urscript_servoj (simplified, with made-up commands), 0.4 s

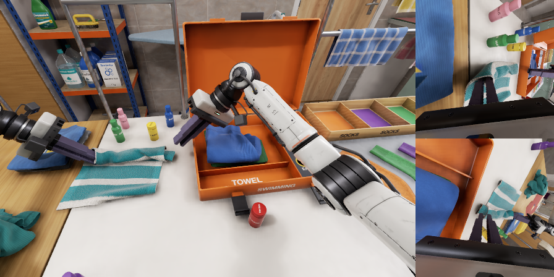R joints 61 7 -38 62 -106 86 -160, 583 38 877, 0 67 -74, -27 71 65, 12. L joints 53 37 -22 53 83 -99 -166, 575 302 831, 8 -66 -74, 20 -72 66, 7. Torso joints 292. Base. Head -5 42. Camera 153 -7 1268, 74 -7 -67, -9 -100 0
right: servoj([1.0645, 0.1288, -0.6589, 1.0735, -1.8501, 1.5073, -2.7890])
right: rq_move(232)
left: servoj([0.9212, 0.6473, -0.3762, 0.9313, 1.4426, -1.7267, -2.8993])
left: rq_move(241)
set_torso([0.292])
set_base([0.000, 0.000, 0.0000])
set_head([-0.0881, 0.7342])

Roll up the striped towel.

right: servoj([1.0648, 0.1292, -0.6586, 1.0748, -1.8495, 1.5080, -2.7886])
left: servoj([0.9417, 0.6572, -0.3747, 0.9117, 1.4447, -1.7464, -2.9100])
left: rq_move(231)
set_base([0.000, 0.000, -0.0003])
